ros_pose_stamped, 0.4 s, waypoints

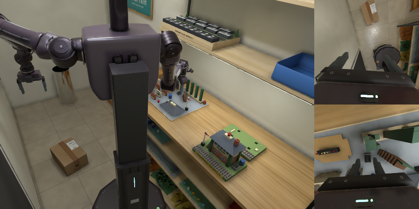R 471 -504 53, 0 0 -100, -98 -20 0, 39. L 436 462 208, 0 0 -100, 0 -100 0, 110. Base. Camera -814 142 941, 76 -28 -59, -31 -95 5
right_pose: {position: {x: 0.4712, y: -0.5039, z: 0.0528}, orientation: {x: 0.775, y: -0.632, z: 0.001, w: 0.001}}
right_gripper: {position: 0.0388}
left_pose: {position: {x: 0.4364, y: 0.4619, z: 0.2078}, orientation: {x: 1.000, y: 0.000, z: -0.001, w: 0.001}}
left_gripper: {position: 0.1100}
base: {forward: 0.0000, left: 0.0000, turn_left: 0.000}

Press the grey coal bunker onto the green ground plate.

right_pose: {position: {x: 0.4697, y: -0.5041, z: 0.0529}, orientation: {x: 0.775, y: -0.632, z: 0.001, w: 0.001}}
left_pose: {position: {x: 0.4364, y: 0.4620, z: 0.2077}, orientation: {x: 1.000, y: 0.000, z: -0.001, w: 0.001}}
base: {forward: -0.0002, left: 0.0000, turn_left: 0.000}
